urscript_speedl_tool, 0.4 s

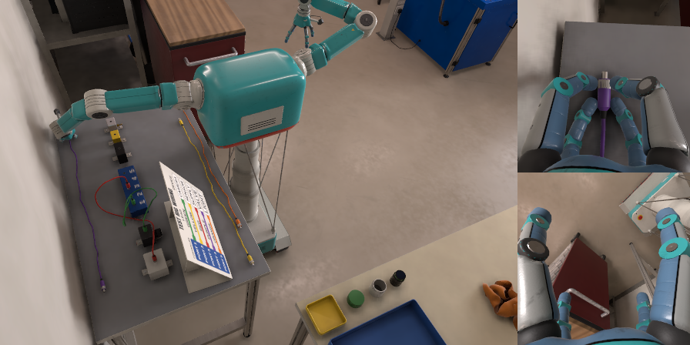R 264 1101 1721, 0 100 0, -91 0 -42, 126, tips 0 -73 123, 72 0 123, 0 72 123, -72 0 123. L -822 1399 1306, -29 74 60, 39 -48 78, 24, tips 0 18 123, 18 0 124, 0 -19 123, -19 0 124. Base. Camera 1419, 5 78 62, 100 -6 0

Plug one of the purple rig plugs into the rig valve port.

speedl(in_tool([0.000, 0.000, 0.000, 0.00, 0.00, 0.00]), a=5) # right
rq_move(0) # right
set_thumb([0.000, 0.000, 0.000]) # right
set_index([0.000, 0.000, 0.000]) # right
set_middle([0.000, 0.000, 0.000]) # right
set_ring([0.000, 0.000, 0.000]) # right
speedl(in_tool([0.000, -0.001, 0.001, 0.00, 0.00, 0.00]), a=5) # left
rq_move(224) # left
set_thumb([0.000, -0.017, 0.000]) # left
set_index([-0.016, 0.000, 0.001]) # left
set_middle([0.000, -0.005, 0.002]) # left
set_ring([-0.004, 0.000, 0.000]) # left
set_base([0.000, 0.000, 0.000])
